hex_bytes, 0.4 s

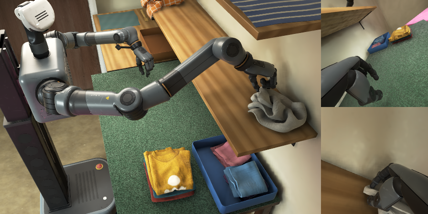R 351 658 803, 25 97 -2, 97 -25 -8, 8, tips 17 29 124, 25 63 125, 6 44 75, -13 40 67. L -94 930 1268, 10 97 -21, -73 21 65, 13, tips 17 -26 124, 25 -67 125, 6 -44 75, -13 -40 67. Base. Camera 1070, -1 68 73, 100 2 0

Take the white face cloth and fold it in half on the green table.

7FC7C68128367F87FDFF780284A7FF7F7796803800800800800800800800800800800800800DB7800800800800800800800800800800800800800800800
